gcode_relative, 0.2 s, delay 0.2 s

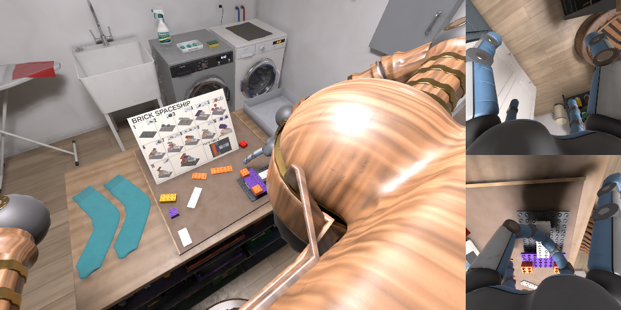R 317 -618 926, 0 0 -100, -42 91 0, 0, tips 0 -8 162, 133 0 168, 0 7 161, -132 0 169. L 554 476 1067, 0 0 -100, 0 -100 0, 195, tips 0 110 179, 110 0 179, 0 -110 179, -110 0 179. Base. Head -50 48. Camera 85 -62 1665, 43 -51 -75, -76 -65 0

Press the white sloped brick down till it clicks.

T1 G91 G1 X-0.1 Y0.0 Z-1.5
T1 M100 (thumb) 0.0 2.1 -2.1
T1 M100 (index) -5.3 0.0 4.0
T1 M100 (middle) 0.1 -3.6 -3.1
T1 M100 (ring) 6.3 0.0 4.1
